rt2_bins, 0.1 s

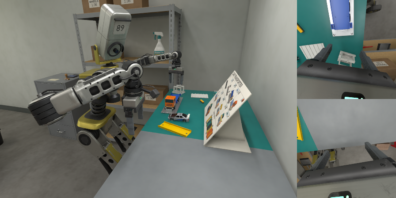R 302 -354 969, 0 0 -100, 0 -100 0, 110. L 391 400 922, -1 -5 -100, -92 38 -1, 87. Base. Camera 494 -899 1294, -23 90 -37, 97 23 -4

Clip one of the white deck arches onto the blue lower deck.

0 128 128 128 128 128 128 0 129 145 125 131 127 123 54 128 128 128
